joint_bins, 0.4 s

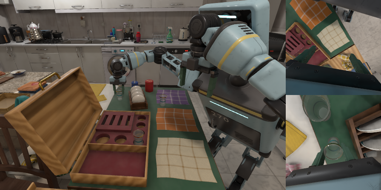R joints 57 109 -36 83 109 -79 -68, 353 -695 862, 0 0 -100, -76 65 0, 49. L joints 155 -2 -65 81 -61 115 -84, 361 -57 1137, 0 0 -100, 0 100 0, 110. Torso joints 288. Base. Camera 827 260 1386, -52 -72 -46, -81 59 -1

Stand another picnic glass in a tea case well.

128 131 138 126 130 117 127 104 128 128 128 128 128 128 128 255 128 128 128 128
